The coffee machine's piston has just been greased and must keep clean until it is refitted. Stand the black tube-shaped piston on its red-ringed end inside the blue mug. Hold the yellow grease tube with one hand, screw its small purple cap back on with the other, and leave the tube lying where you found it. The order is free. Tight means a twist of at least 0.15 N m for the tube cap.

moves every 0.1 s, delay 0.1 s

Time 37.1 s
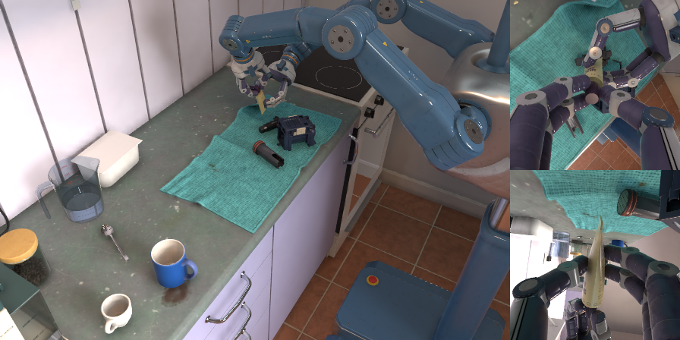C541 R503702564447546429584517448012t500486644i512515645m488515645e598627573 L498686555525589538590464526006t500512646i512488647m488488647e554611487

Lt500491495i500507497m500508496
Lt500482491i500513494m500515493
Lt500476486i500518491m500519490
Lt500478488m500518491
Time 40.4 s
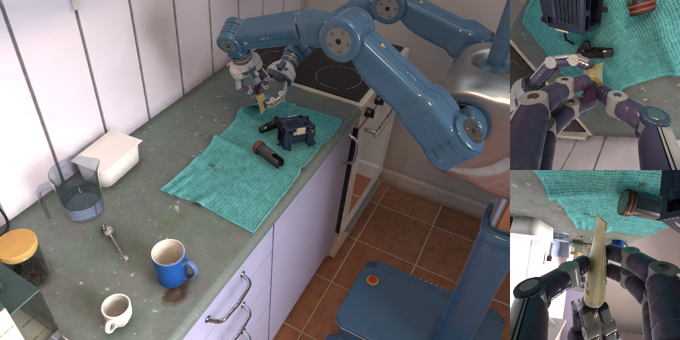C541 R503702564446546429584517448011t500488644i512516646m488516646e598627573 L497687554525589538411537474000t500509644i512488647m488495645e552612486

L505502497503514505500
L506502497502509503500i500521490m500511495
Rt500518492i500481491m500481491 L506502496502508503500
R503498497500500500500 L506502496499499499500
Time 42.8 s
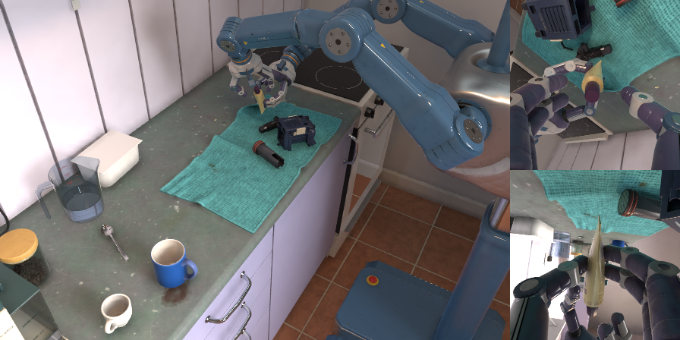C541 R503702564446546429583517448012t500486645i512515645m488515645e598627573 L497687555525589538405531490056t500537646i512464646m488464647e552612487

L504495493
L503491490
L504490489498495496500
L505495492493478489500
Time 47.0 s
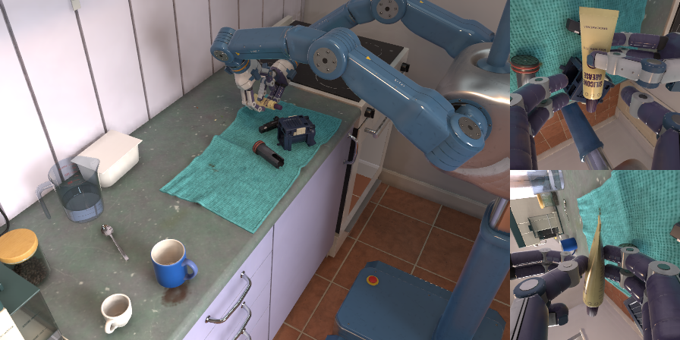C541 R503702564446546429535588531011t500486645i512515645m488515645e598627573 L504693555546585527551450570056t500537646i512464646m488464647e547625491

L516512492498500498500
L518515493498501500500t500495500i500505500m500505500
L518517496498501502500t500495500i500505500m500505500
L518519498498501503500t500495500i500505500m500505500
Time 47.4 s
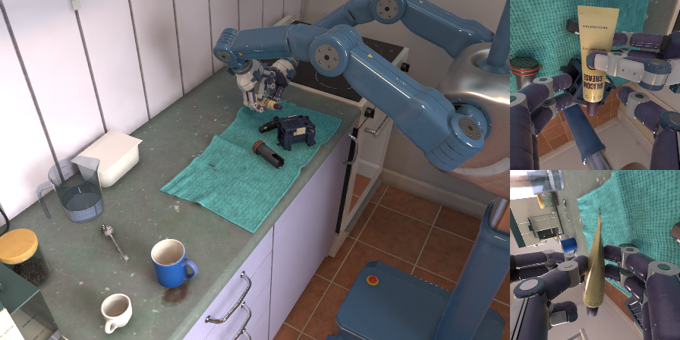C541 R503702564446546429535588531011t500486645i512515645m488515645e598627573 L506695555544586527553451569047t500532646i512468646m488468647e548624491

L516517497499501503500t500494500i500505500m500506500
L513512496499501502500t500494500i500505500m500506500
L510507495t500494500i500505500m500506500
Lt500494500i500505500m500506500
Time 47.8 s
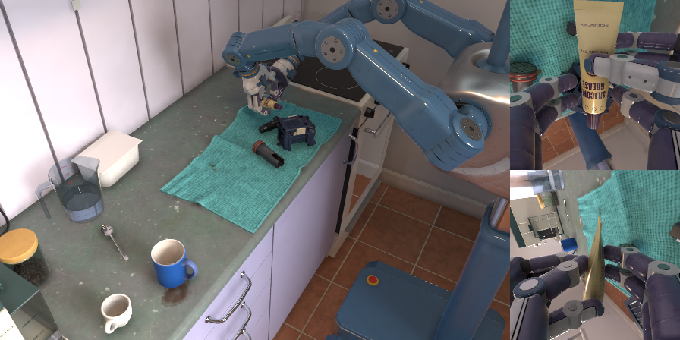C541 R503702564446546429535589531011t500486645i512515645m488515645e598627573 L508700556539588526557455569032t500525646i512475646m488476647e552620493

Lt500494500i500505500m500506500
Lt500494500i500505500m500506500
Lt500499500i500500501m500502500
Lt500495498i500503499m500503499
Lt500491496i500506498m500506497
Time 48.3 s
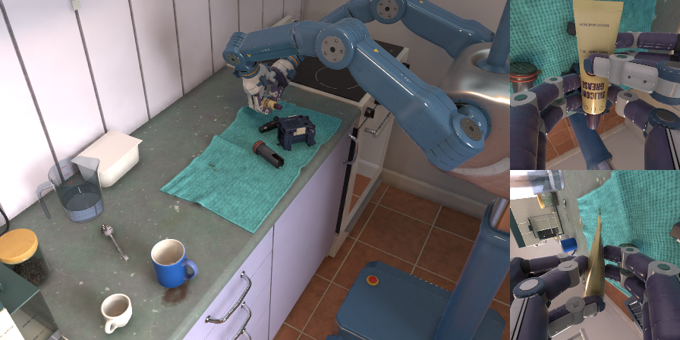C541 R503702564446546429535588531011t500486645i512515645m488515645e598627573 L508700556539588526557455569026t500521646i512477647m488480647e552620493

Lt500488495i500509497m500509497
Lm500509497
Lt500489496m500509497
Li500509497
hold
Rt500515493i500489496m500488495
Rt500504498i500497499m500496499
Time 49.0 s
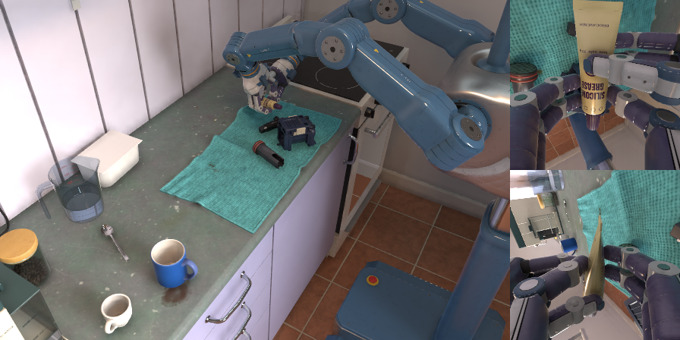C541 R503702564446546429535588531014t500485645i512516645m488516645e598627573 L508700556539588526557455569023t500520645i512478646m488480647e552620493

Rt500499500i500501500m500501500
Rt500497500i500503500m500503500
Rt500494500i500505500m500506500
Rt500479500i500520501m500520501
Rt500471500i500526501m500526501
Rt500478500i500521501m500520501
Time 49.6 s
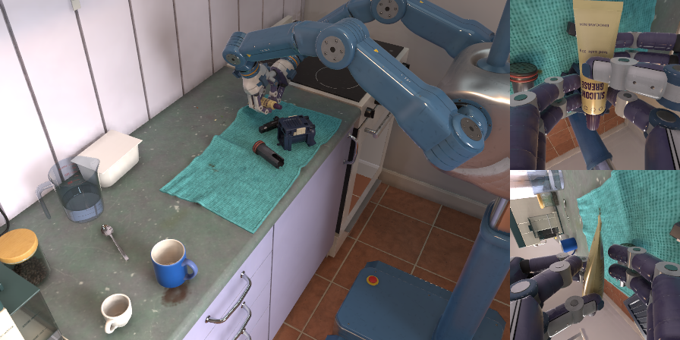C541 R503702564446546429535588531047t500467645i512531646m488532646e598627573 L508700556539588526557455569023t500520645i512478646m488480647e552620493

Rm500511500
hold
Rm500502500
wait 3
R504498498
R505496501
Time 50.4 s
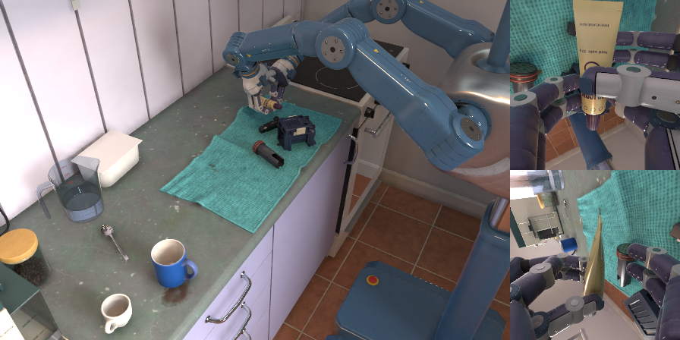C541 R503702564446546429535588531070t500456645i512542647m488543647e598627573 L508700556539588526557455569023t500520645i512478646m488480647e552620493

R508494505
R512490510
R516487515 L507504494499500499500
R519484519 L504504488498499500500
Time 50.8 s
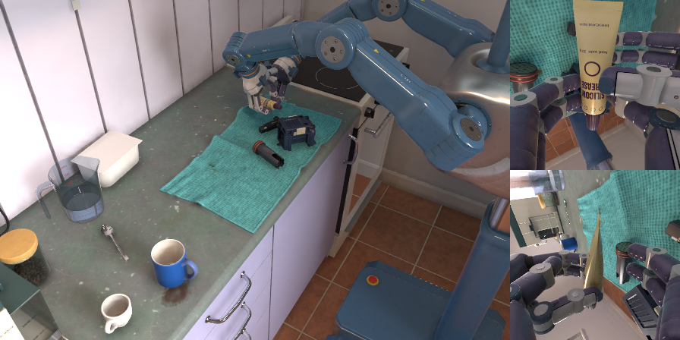C541 R506700567446546429535589531070t500456645i512542647m488543647e600624576 L508700556539588526557455569023t500520645i512478646m488480647e552620493

R520484521 L499505480496498502500
R519484520 L491507468494497506500
R517486517 L484509458493497508500
R512490511 L480510453492496509500
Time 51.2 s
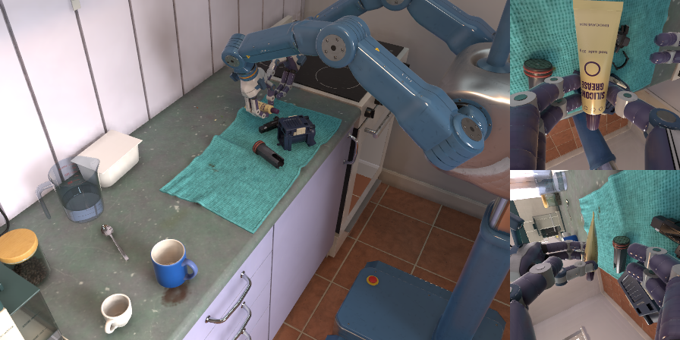C541 R513694577446546429534589531070t500456645i512542647m488543647e606619581 L503702548532592522557463573023t500520645i512478646m488480647e551616489

R508494506 L478512450490495510500
R505496503 L477514449489495511500
L478517450489495511500
L479522453490496511500
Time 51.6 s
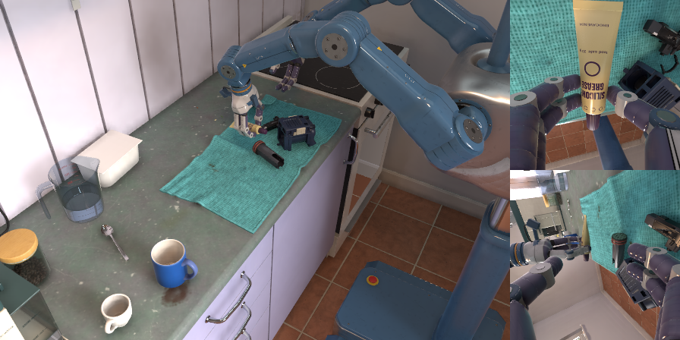C541 R515692580447546429535589531070t500456645i512542647m488543647e608618583 L493708528518598511556480580023t500520645i512478646m488480647e549612480

L481528458491496510500
L484534464492496509500
L488536472494497507500
L493530482496499504500
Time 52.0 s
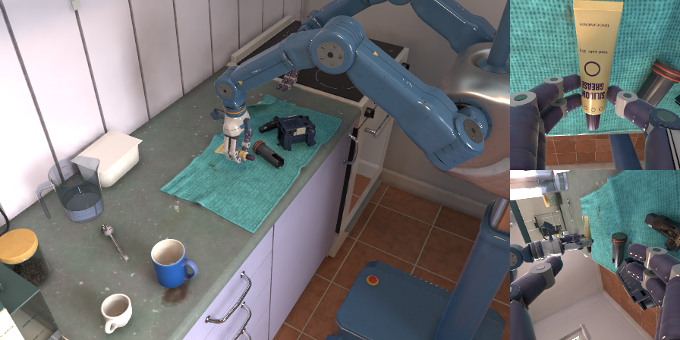C541 R515692580447546429534589531070t500456645i512542647m488543647e607618583 L485720512506600501553496585023t500520645i512478646m488480646e544616476

L497521489
L500510495
L501502497499500501500
hold
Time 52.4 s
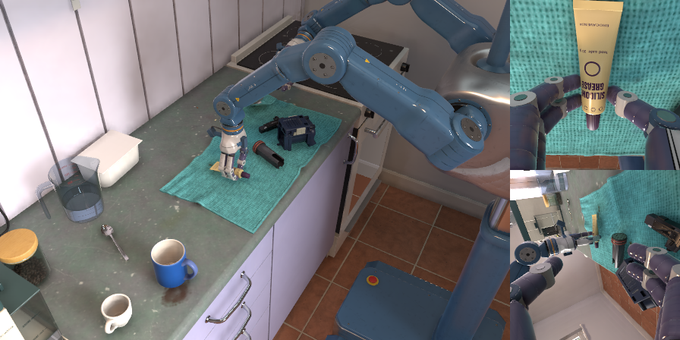C541 R515692580447546429535589531070t500456645i512542647m488543647e607618583 L483728508504600499553499585023t500520645i512478646m488480646e542619476

hold
hold
hold
L502498499
hold
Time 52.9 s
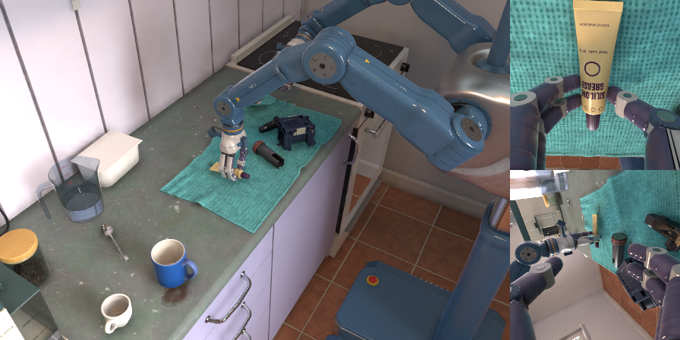C541 R515692580447546429534589531070t500456645i512542647m488543647e607618583 L483728508504600498553500585023t500520645i512478646m488480646e542619476

hold
hold
L501502498
L501505498500499501500
L502506498
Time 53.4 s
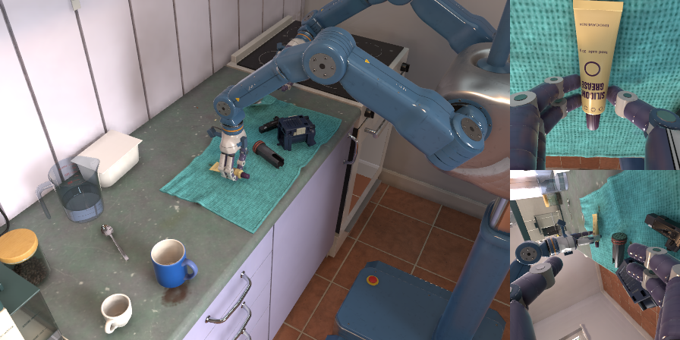C541 R515692580447546429534589531070t500456645i512542647m488543647e607618583 L483729509504600498553500585023t500520645i512478646m488480646e542619476

L502505498
L502503498
hold
hold
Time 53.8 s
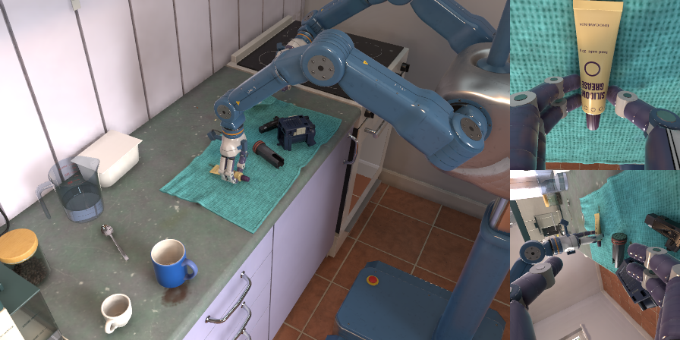C541 R515692580447546429534589531070t500456645i512542647m488543647e607618583 L483731508503600498552500585023t500520645i512478646m488480646e541621477

hold
Lt500495499i500505499m500505499
L502498498t500501500i500501500m500501500
Lt500502500i500498500m500498500
Lt500504500i500496500m500496500
Lt500510500i500489500m500489500
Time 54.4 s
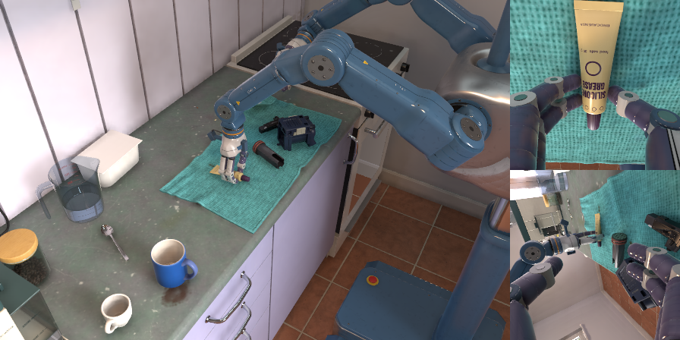C541 R515692580447546429534589531070t500456645i512542647m488543647e607618583 L483731508503600498552500585027t500522646i512477647m488479647e541621477

Lt500522500i500479500m500479500
Lt500518500i500484500
hold
hold
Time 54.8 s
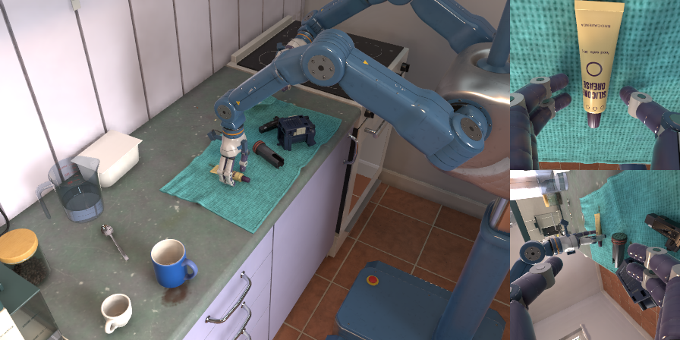C541 R515692580447546429534589531070t500456645i512542647m488543647e607618583 L483731508503600498552500585063t500541646i512460647m488461647e542621477

hold
L502495499
L502488499501500502500
L503479499503501505500
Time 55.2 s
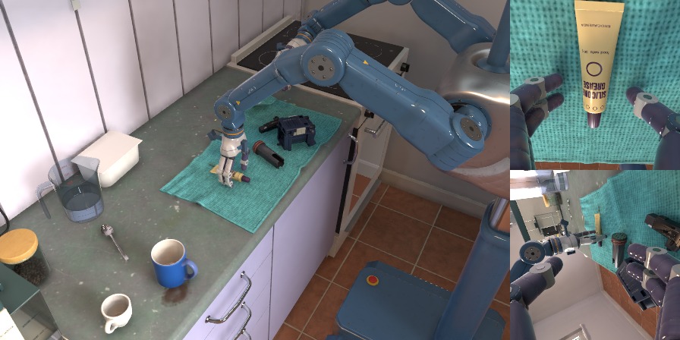C541 R515692580447546429534589531070t500456645i512542647m488543647e607618583 L483730509503600498552500585067t500543646i512458647m488458647e542619476

L505472499505502508500
L507469499506502511500
L508471500507502513500
L508478501507502512500
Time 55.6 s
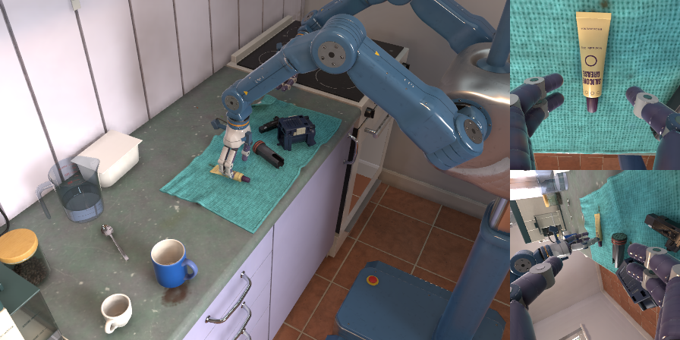C541 R515692580447546429534589531070t500456645i512542647m488543647e607618583 L484719509490599506554501584067t500543646i512458647m488458647e549606471

L506485500505502509500
L504491499503501505500
hold
L501499498500500501500
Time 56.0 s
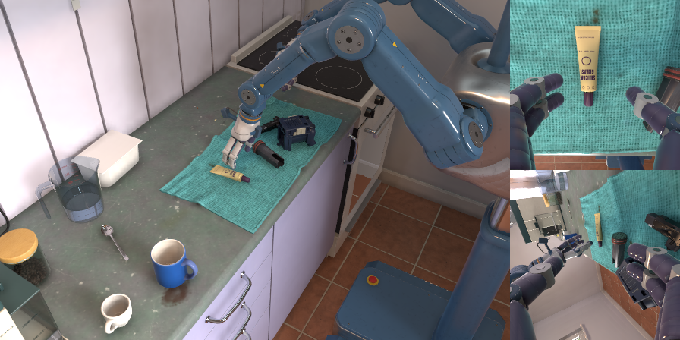C541 R515692580447546429534589531070t500456645i512542647m488543647e607618583 L486714510479597513556501583067t500543646i512458647m488458647e553601468

hold
hold
hold
L503500499501501502500
